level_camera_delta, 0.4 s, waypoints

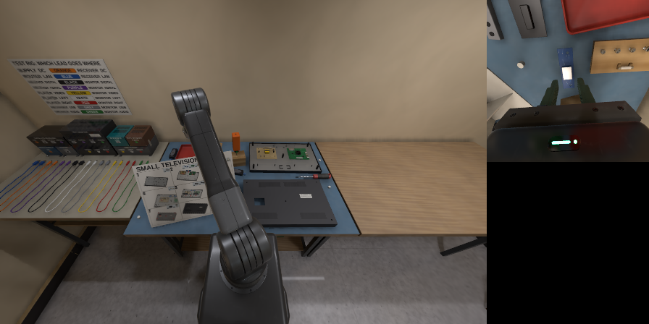R -184 699 746, 17 98 -2, 10 0 99, 37. Base. Head 0 45. Camera 757, 0 71 71, 100 0 0

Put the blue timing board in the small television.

R501541500 B500500500
